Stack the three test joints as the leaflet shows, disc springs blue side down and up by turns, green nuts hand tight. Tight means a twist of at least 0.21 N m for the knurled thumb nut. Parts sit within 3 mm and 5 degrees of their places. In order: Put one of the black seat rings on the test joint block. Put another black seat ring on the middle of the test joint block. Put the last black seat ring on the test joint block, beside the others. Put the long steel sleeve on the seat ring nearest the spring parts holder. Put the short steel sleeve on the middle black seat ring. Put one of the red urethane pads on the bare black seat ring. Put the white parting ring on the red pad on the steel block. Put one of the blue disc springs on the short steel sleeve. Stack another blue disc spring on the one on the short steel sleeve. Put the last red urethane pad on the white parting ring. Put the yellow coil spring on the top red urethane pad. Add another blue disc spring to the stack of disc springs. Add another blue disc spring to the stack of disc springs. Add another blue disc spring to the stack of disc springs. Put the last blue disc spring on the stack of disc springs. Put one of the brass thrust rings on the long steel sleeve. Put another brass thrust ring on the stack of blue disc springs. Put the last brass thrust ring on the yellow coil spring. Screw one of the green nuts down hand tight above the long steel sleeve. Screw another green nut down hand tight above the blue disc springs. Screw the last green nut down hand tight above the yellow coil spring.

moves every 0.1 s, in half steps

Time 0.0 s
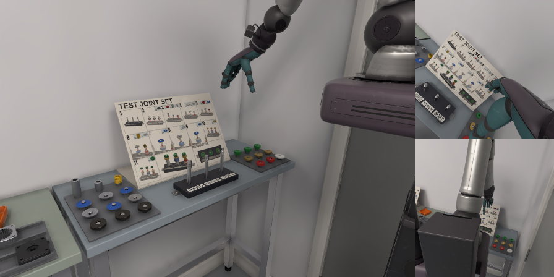C519 R526530478500600500423500564096t515488623i521606624m504606625r487607622l472604602e582405426

R503498499
hold
Ri501500500r500489501l500498501
Ri502500500m501500500r500458494l502476507
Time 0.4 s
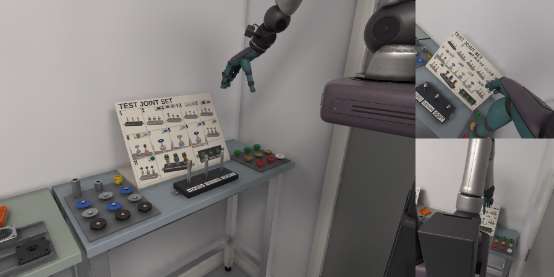C519 R526530478500600500423500564096t515488623i522605624m504606625r487599622l472602603e582405426

Ri502500500m502500500r502437467l506446496
Rm502500500r503450448l507439468
Rr502477457l505462455
Rl501489465
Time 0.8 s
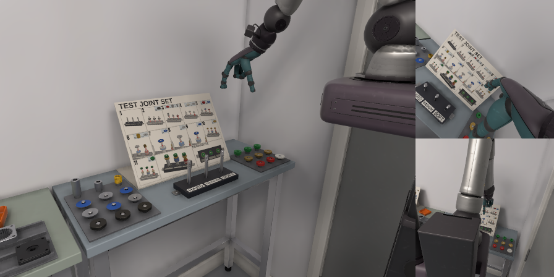C519 R526530479500600500424500564096t515488623i523606624m506606625r490540572l479538570e582405426

Rl500500486
Rr500500498l500502495
Rr500500498l500501497
R498494503503500499500r500500498
R490486508506500499500r500500498l501500499
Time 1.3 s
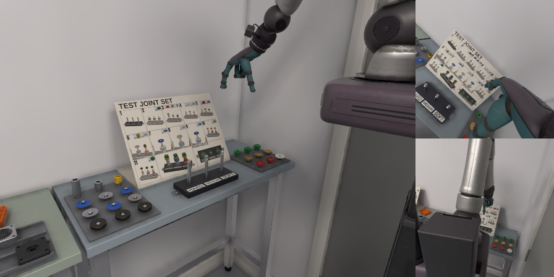C519 R526530479500600500424500564096t515488623i523606624m506606625r490539569l478539561e582405426

R479474515511498498500l501500499
R472464518515498495500
R463454517516496494500r500501499
R455444512516496494500e507494478
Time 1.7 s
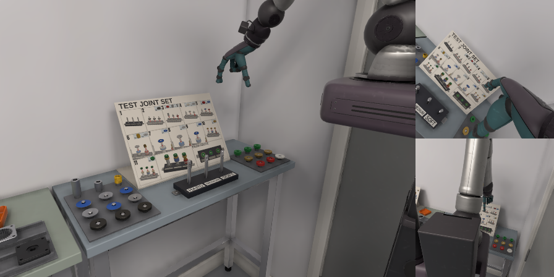C519 R521525482503600507423497563096t515488623i523606624m506606625r490539567l479539560e581405423

R450438501513492491500r500501499e507492474
R441432484510488492500e503492466
R434430465504484490500e505492465
R430426446499480494500e510492466
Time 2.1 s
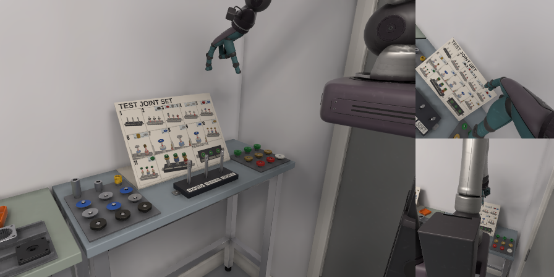C519 R511514481507599514419497559096t515488623i523606624m506606625r490540567l479539560e583403419

R427426428493474496500e512494470
R427426414489468498500e514494471
R427426402486464500500e513496475
R431428395483462504500e514496478
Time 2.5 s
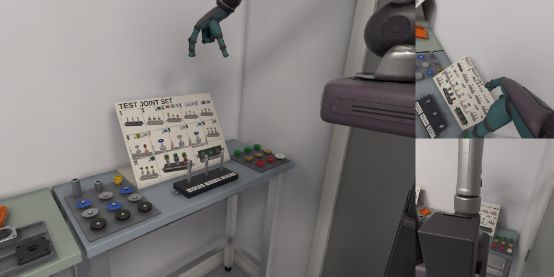C519 R498502467507599511410502544096t515488623i523606624m506606625r490540566l479539560e585402413

R439430398482462505500e515496481
R449436404484464506500e512496484
R460444418487468509500e510498488
R471458437490476508500
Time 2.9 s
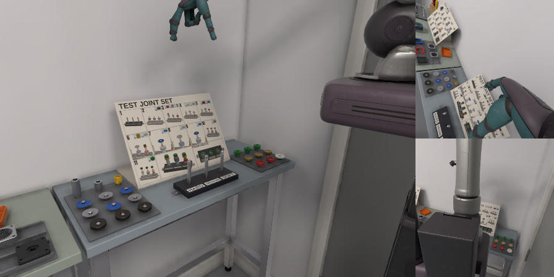C519 R488491451503600503403502524096t515488623i523606624m506606625r490540566l479539560e587402410

R484472462494484506500
R494484480
hold
hold
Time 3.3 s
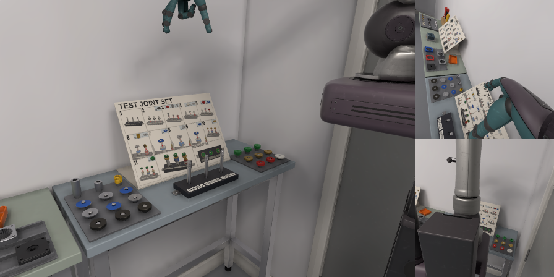C519 R486487445500600501402500517096t515488623i523606624m506606625r490540566l479539560e588401410

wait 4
R506498502
hold
R506498502
hold
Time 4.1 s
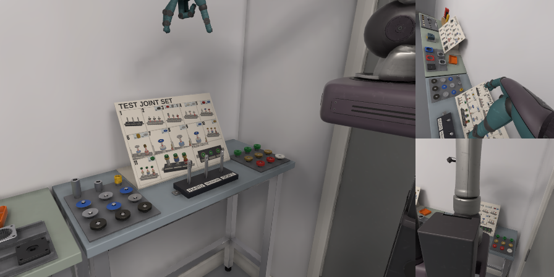C519 R486487445500600500402500517096t515488623i523606624m506606625r490540566l479539560e588401410

hold
hold
B500503500
B500513500
B500527500
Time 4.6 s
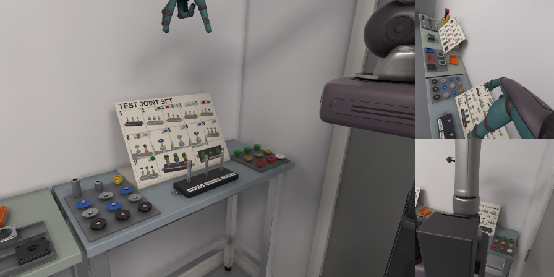C519 R485487444500600500402500517096t515488623i523606624m506606625r490540566l479539560e587401408

R499500494500500500500 B500541500
R496500491 B500551500
B501557500
B501558500
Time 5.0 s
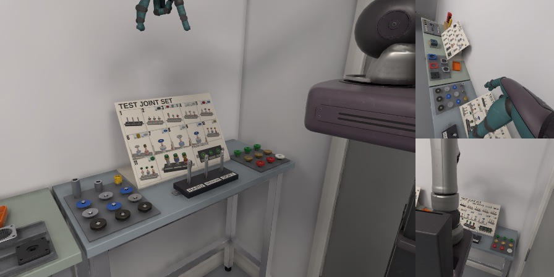C519 R470487426500600500401500517096t515488623i523606624m506606625r490540566l479539560e574401393

B500554500
B500547500
B500536500
B500523500
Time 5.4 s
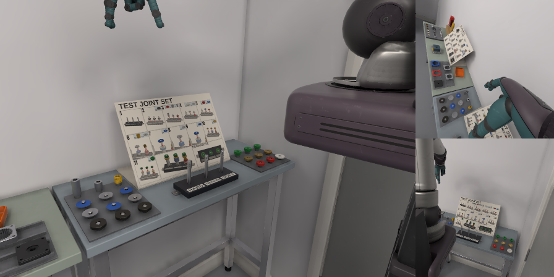C519 R458487413500600500401500517096t515488623i523606624m506606625r490540566l479539560e561401378

hold
hold
hold
hold
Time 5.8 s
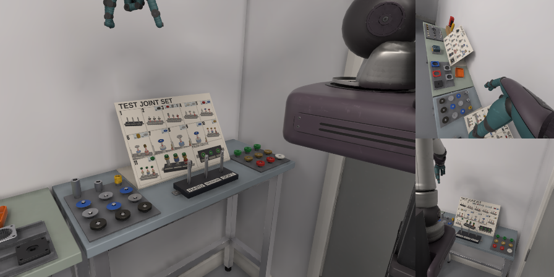C519 R458487413500600500402500517096t515488623i523606624m506606625r490540566l479539560e560401376

hold
hold
hold
hold
hold
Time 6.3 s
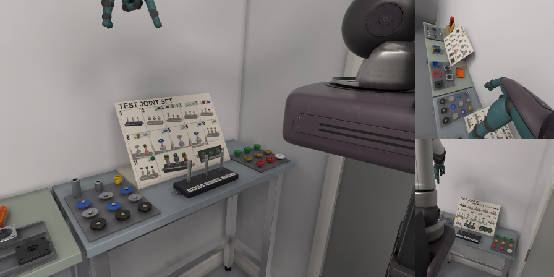C519 R457487412500600500402500517096t515488623i523606624m506606625r490540566l479539560e559401376

R504500500
R503506499e500506500
R503512499e500514500
R503522499e500524500
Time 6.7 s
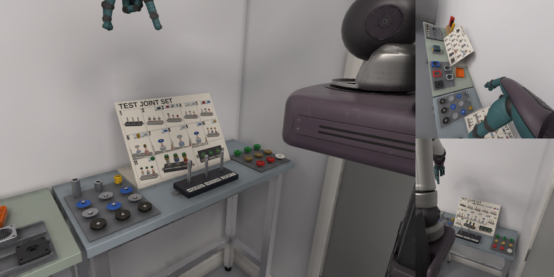C519 R457489412500600500402500517096t515488623i523606624m506606625r490540566l479539560e559402376

R504530500e500532500
R504538500e500540500
R504544500e500546500
R504552500e499550502
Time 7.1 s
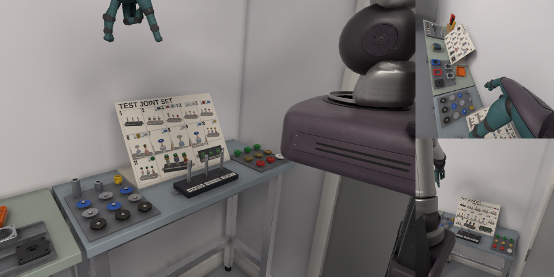C519 R457494412500600500402500517096t515488623i523606624m506606625r490540566l479539560e559408376

R503560499e496552502
R503560499e496552502
R503556502e497552501
R503550502e500552500
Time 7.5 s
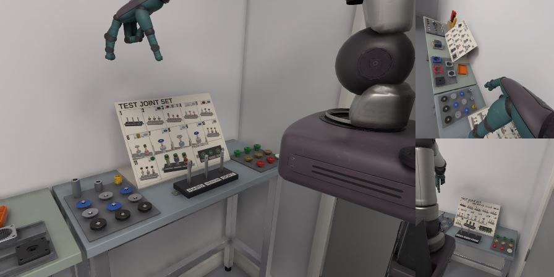C519 R457506412500600500402500517096t515488623i523606624m506606625r490540566l479539560e559417376

R504550500e500552500
R503550499e500552500
R503550499e500552500
R503548499e500552500
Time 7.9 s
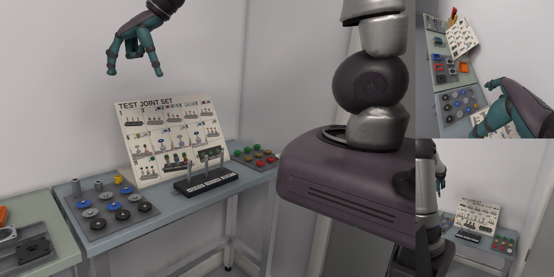C519 R457515412500600500402500517096t515488623i523606624m506606625r490540566l479539560e559426376

R504550500e500552500
R504548500e500552500
R504548500e500552500
R503550499e500552500
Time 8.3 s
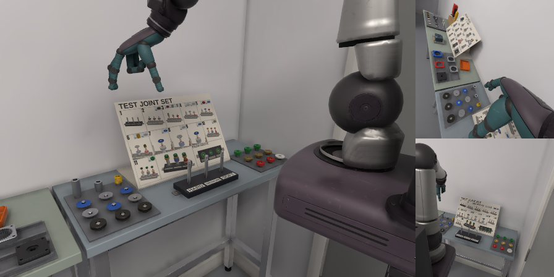C519 R457523412500600500402500517096t515488623i523606624m506606625r490540566l479539560e559435376

R503552499e500552500
R503552499e500552500
R502550501e500552500
R503548502e500552500
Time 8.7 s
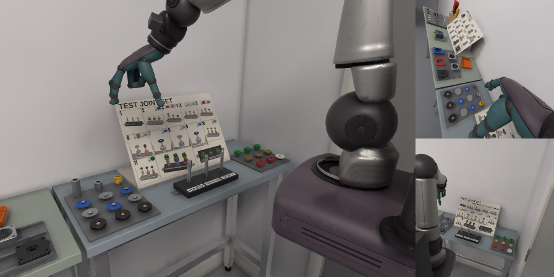C519 R457532412500600500402500517096t515488623i523606624m506606625r490540566l479539560e559444376

R503548502e500552500
R504552500e500552500
R503552499e500552500
R503552499e500552500
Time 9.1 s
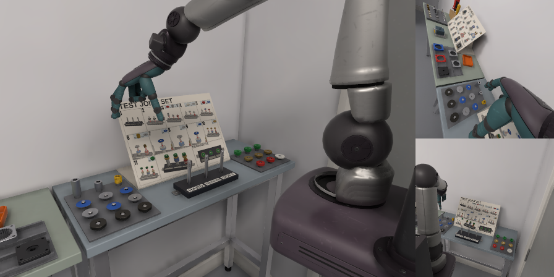C519 R457541412500600500402500517096t515488623i523606624m506606625r490540566l479539560e559453376

R503550499e500552500
R503548499e501552498
R503550499e500552500
R503550499e500552500
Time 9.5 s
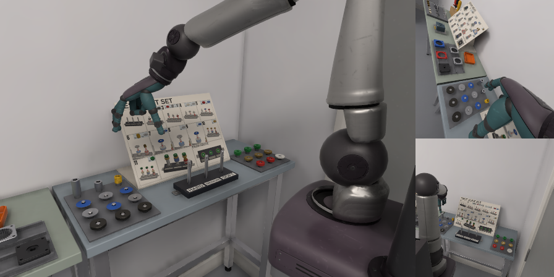C519 R457550412500600500402500517096t515488623i523606624m506606625r490540566l479539560e559461376

R503552499e500552500
R504550500e500552500
R503550502e500552500
R502548501e500552500
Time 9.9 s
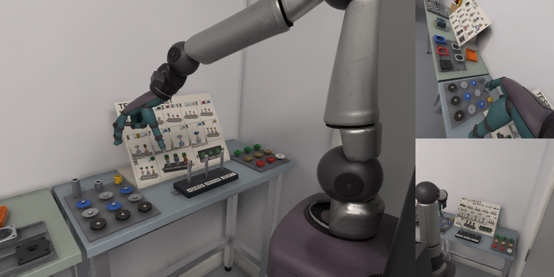C519 R457559412500600500402500517096t515488623i523606624m506606625r490540566l479539560e559470376

R502550501e500552500
R503552499e500552500
R503550499e500552500
R503550499e500552500
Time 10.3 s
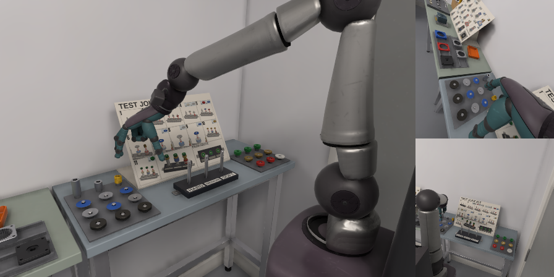C519 R457568412500600500402500517096t515488623i523606624m506606625r490540566l479539560e559479376

R503550499e500552500
R503550499e500552500
R503550499e500552500
R503550499e500552500
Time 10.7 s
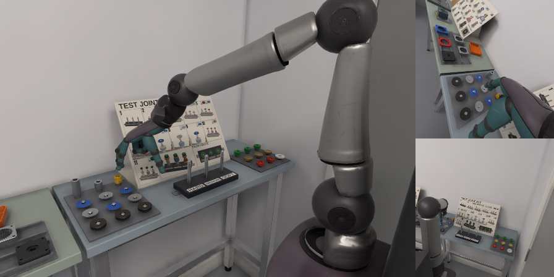C519 R457576412500600500402500517096t515488623i523606624m506606625r490540566l479539560e559488376

R503546502e501552498
R503540502e504552498
R502532501e504546498
R503524499e503534499
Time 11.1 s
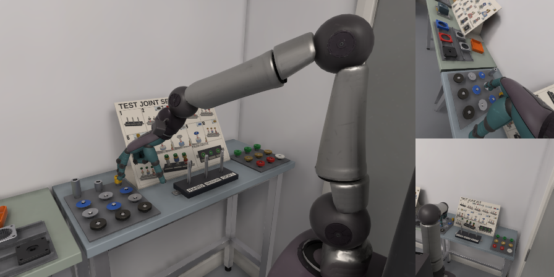C519 R457583412500600500402500517096t515488623i523606624m506606625r490540566l479539560e559497376

R503516499e501520498
Re500510500
hold
hold
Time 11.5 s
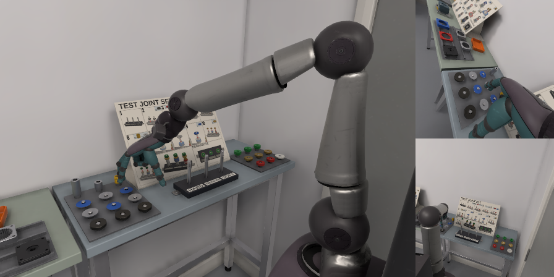C519 R457585412500600500402500517096t515488623i523606624m506606625r490540566l479539560e559499376

hold
R506502483t500506501i500491501m500493500
R509510468500498500500t500512501i500485501m500488500
R512532455500494500500t500512501i501486501m500488500
R512558458500490500500t500513500i501489500m500488500
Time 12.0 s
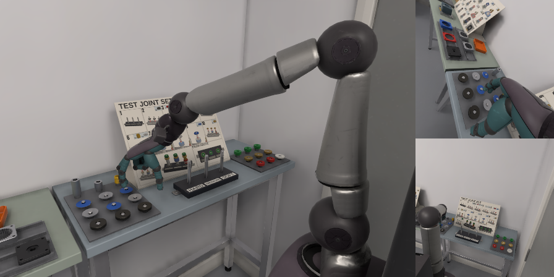C519 R458587408500600500401500516080t515499624i523592626m506595625r490540566l479539560e561499375

R508564472499490502500t500512500i500489500m500488500
R506556487t500513500i500490500m500488500
R504534498t500506500i500496500m500495500
Rt500504500i500498500m500495500
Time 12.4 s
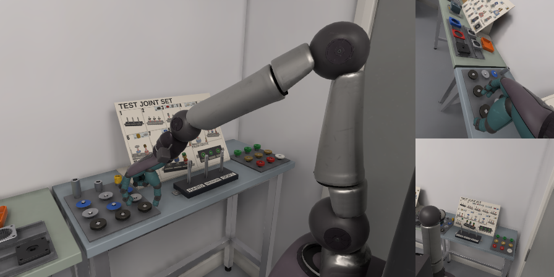C519 R459596404500600500401500512054t515512624i524580626m506582625r490540566l479539560e558500377

R503504499t500502500i500498500m500498500r500500499
Rt501512499i499493499m500493499r500500497l500500498
Rt500504500i500497500m500498500r500500499l500499500
Rt500498500i500502500m501500500r500500501l500500501
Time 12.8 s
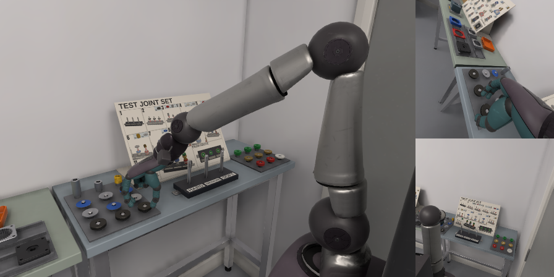C519 R459597404500600500401500512042t516520624i523575625m506577625r490540565l479539558e558500377

Rm500502500l500500501
hold
Rt500499500
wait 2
R504510500
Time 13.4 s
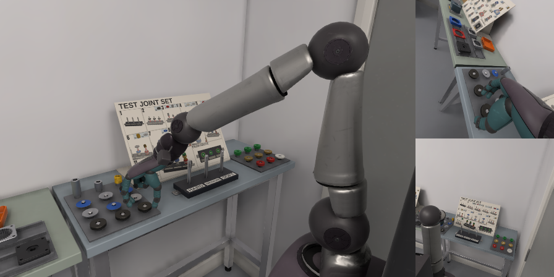C519 R459597404500600500401500512050t515514624i524579625m506579625r490540566l479539560e558500377

R506520502
R506530502
R506528502
R504518500
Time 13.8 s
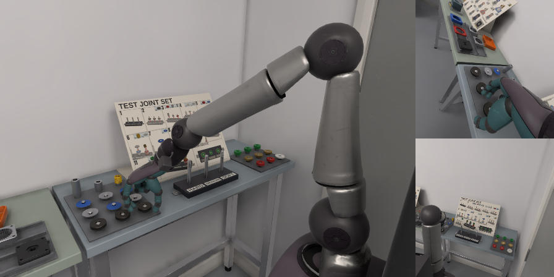C519 R460601404500600500401500512050t515514624i524579625m506579625r490540566l479539560e556500378

hold
R503502499
hold
hold
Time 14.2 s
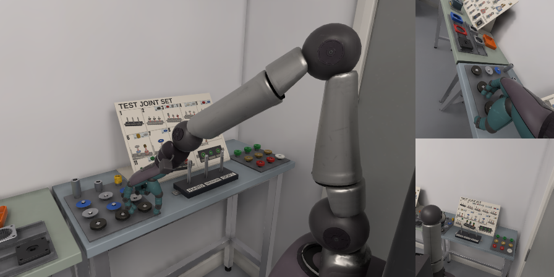C519 R460602404500600500401500512050t515514624i524579625m506579625r490540566l479539560e556500378

hold
hold
R500500500
hold
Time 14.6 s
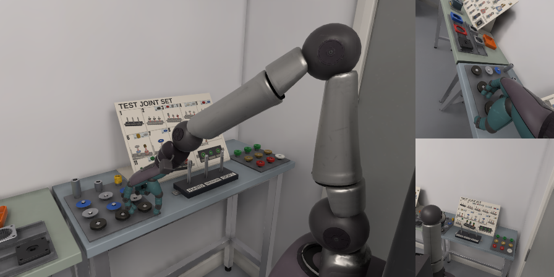C519 R460602404499600500401500512050t515514624i524579625m506579625r490540566l479539560e556500378

hold
hold
Rt500510500i500495500m500490500
hold
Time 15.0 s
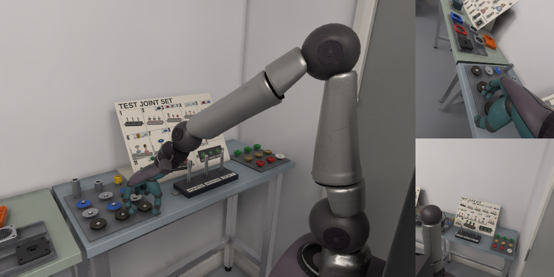C519 R460602404500600500401500512041t515519624i524576625m506574625r490540566l479539560e555500378

Rt500505500i500495500m500495500
Rt500503500i500495500m500497500
Rt500502500i500495500
Ri500499500r500500499
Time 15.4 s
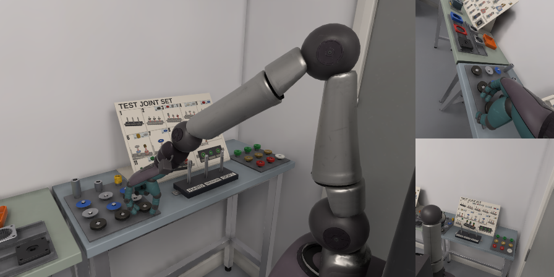C519 R460602404500600500401500512031t515524624i524570625m506569625r490540566l479539560e555500378

Ri500498500r500500499
Rt500504500i500498500m500498500
R503494499t499500500i500499500m500501500r500500501
R503484499m500501500
R502466501t500499500
R503444502
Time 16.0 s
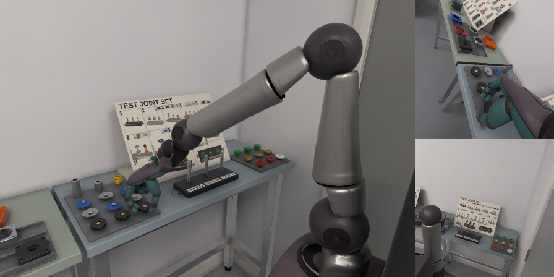C519 R460600404500600500401500512030t515525624i524569625m506569625r490540567l478539560e556500378

R506418506500508500500
R513392513500518500500i500499500
R523380527500530500500
R538382545500540500500
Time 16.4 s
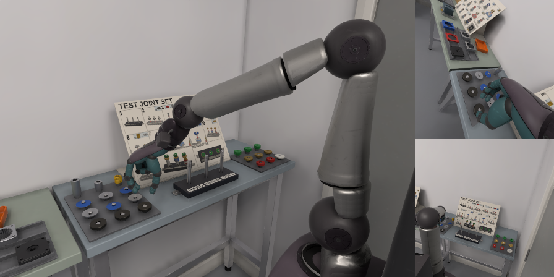C519 R461584406499600500402499520029t515525624i524569625m506569625r490540567l478539560e565499373

R553400562501546498500
R564424578501548498500
R574452592500548500500
R581476601500546500500
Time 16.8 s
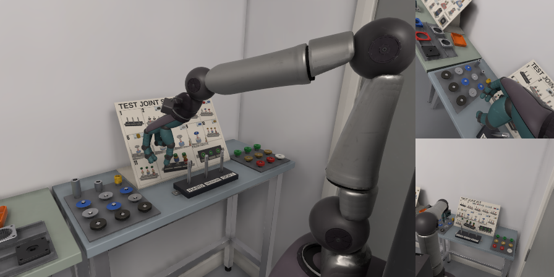C519 R471570418500600500411500546029t515525624i524568625m506569625r490540567l478539560e574498369

R584492603500540500500
R580500598501530498500
R568500583500520500500
R552500564
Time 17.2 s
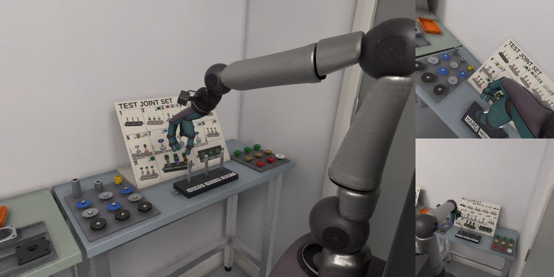C519 R484569435500600500422500563029t515525624i524568625m506569625r490540567l478539560e576499367

R534500540
R518500521
hold
hold
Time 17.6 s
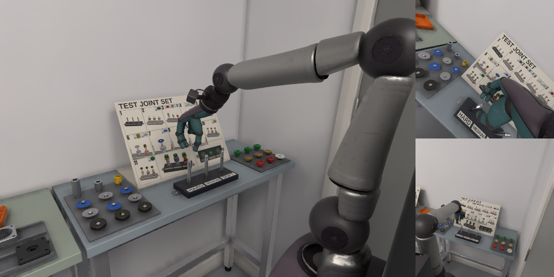C519 R488569440499600500423500564029t515525624i524568625m506569625r490540567l478539560e576499367

hold
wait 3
R489500488t500489500i500511500m500510500
R474500474
R452500453500494500500
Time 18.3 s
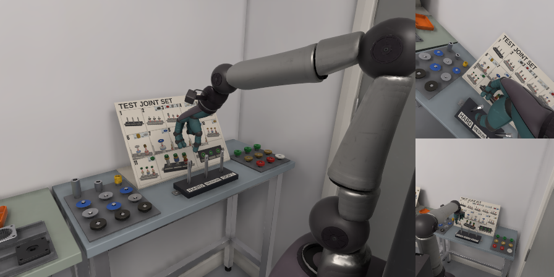C519 R486570438500600500423500564044t515518625i524577626m506577625r490540567l478539560e576499367

R434500437500486500500
R416504423500472500500
R410512417500462500500
R414528419500456500500
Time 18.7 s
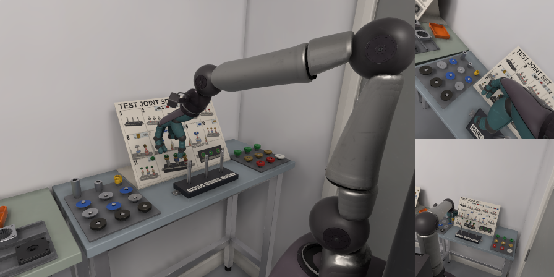C519 R475570428500600500417500556050t515514624i524579625m506579625r490540567l478539560e572498370

R422546425500454500500
R435570438500452500500
R448592451499454502500
R465606469499462502500
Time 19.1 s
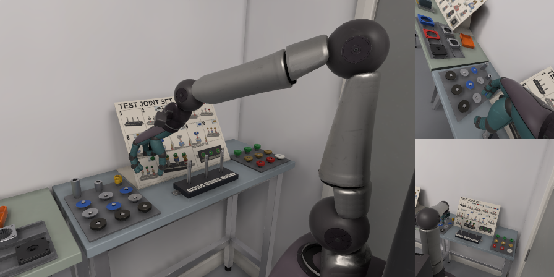C519 R461581415501600500404501528050t515514624i524579625m506579625r490540567l479539560e563499374

R480606483499472502500
R494588491499484502500
R499564497
R503536499
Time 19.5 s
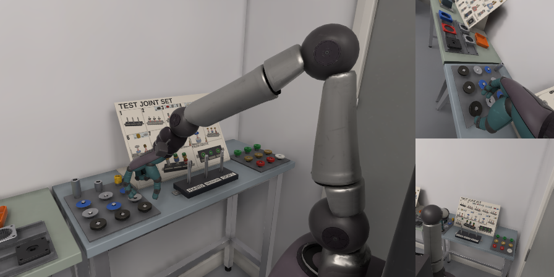C519 R458597413500600500401500516050t515514624i524579625m506579625r490540567l478539560e555500379

hold
hold
hold
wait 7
R504508500
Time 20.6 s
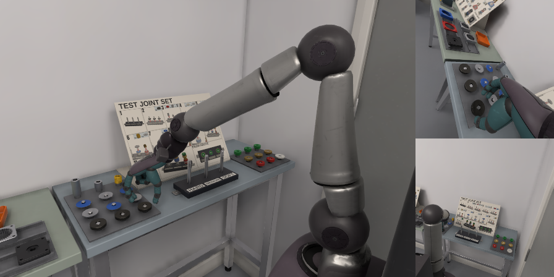C519 R458599413500600500401500516050t515514624i524579625m506579625r490540567l478539560e554501380

R504518500
R506528502
R503528502
R504520500
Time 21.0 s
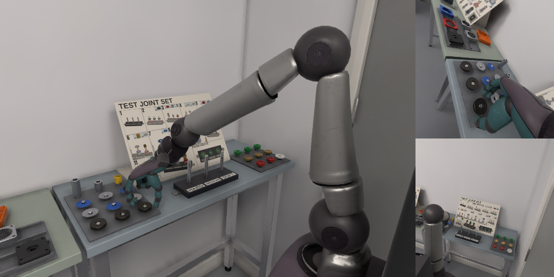C519 R458603413500600499401500516050t515514624i524579625m506579625r490540567l478539560e553501382

hold
hold
hold
hold
Rt500506500i500489500m500490500
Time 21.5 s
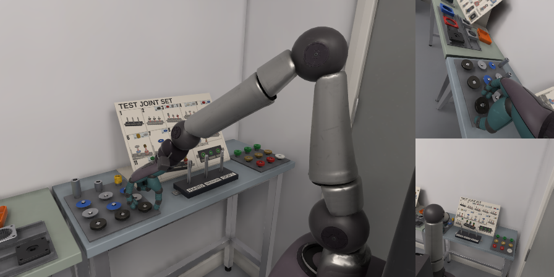C519 R459604413500600500401500516050t515514624i524579625m506579625r490540567l479539560e552501382

hold
Ri500495500m500495500
Rt500504500i500499500
Rt500504500
Rt500504500
Rt500502499i500497499m500498499r500500499
Rt500505499i500495499m500496499r500500497l500500498
